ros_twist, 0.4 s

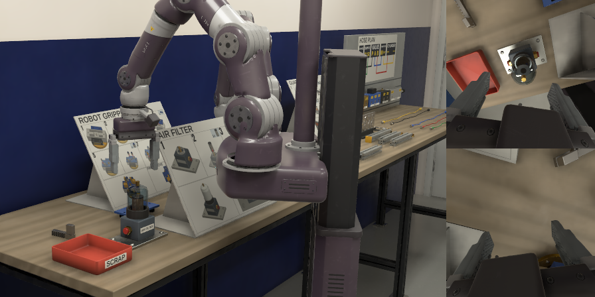R 181 -539 74, 0 0 -100, -3 -100 0, 94. L 361 27 193, 0 0 -100, -85 -53 0, 94. Base. Camera 11 1606 595, 8 -97 -21, -100 -9 3

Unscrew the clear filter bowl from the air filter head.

right_twist: {linear: {x: 0.000, y: 0.000, z: 0.000}, angular: {x: 0.00, y: 0.00, z: 0.00}}
right_gripper: {position: 0.094}
left_twist: {linear: {x: -0.006, y: -0.001, z: -0.031}, angular: {x: 0.00, y: 0.00, z: -0.15}}
left_gripper: {position: 0.079}
cmd_vel: {linear: {x: 0.000, y: 0.000}, angular: {z: 0.000}}
